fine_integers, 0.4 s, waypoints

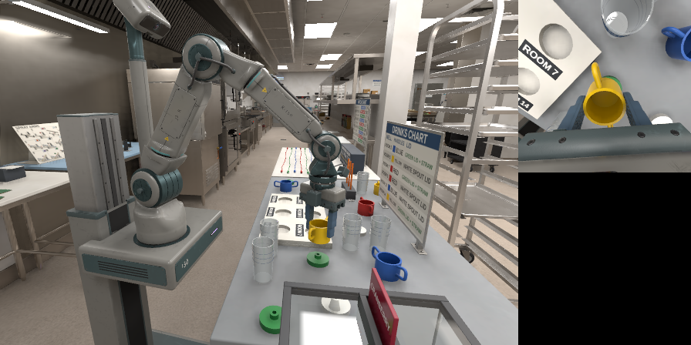R 530 29 92, 0 0 -100, 84 -55 0, 56. Base. Camera 537 -639 422, -25 93 -26, 97 25 0
52966,2927,9189,-27633,-14932,-65,5631,0,0,0

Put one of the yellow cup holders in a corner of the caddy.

44009,10886,8588,-23558,-20705,-6,5277,-1,0,0
